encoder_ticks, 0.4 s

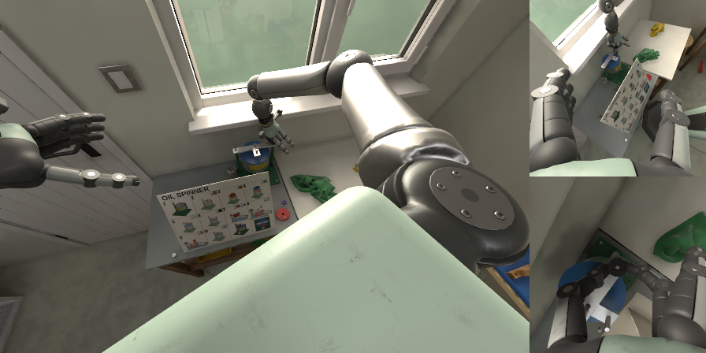R joints 89 39 -115 71 -72 -9 -78, 613 -407 213, 7 -29 -96, -93 -37 5, 20, tips 0 -20 144, 23 95 135, 0 18 145, -23 95 136. L joints 71 60 -38 131 -68 19 172, 457 87 585, 23 -78 -59, -97 -15 -18, 126, tips 0 76 145, 23 -74 147, 0 -74 147, -23 -74 147. Torso joints 845. Base. Camera 114 -38 839, 46 -30 -84, -54 -84 0
3065,2492,741,2861,1231,1948,1165,20,0,-20,144,23,95,135,0,18,145,-23,95,136,2860,2736,1621,3534,1280,2261,4010,126,0,76,145,23,-74,147,0,-74,147,-23,-74,147,845,0,0,2048

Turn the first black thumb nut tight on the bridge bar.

3045,2309,654,2612,1130,2058,1460,5,0,-2,137,23,89,140,0,-8,134,-23,87,141,2862,2735,1622,3537,1279,2260,4015,126,0,76,145,23,-74,147,0,-74,147,-23,-74,147,845,0,0,2048
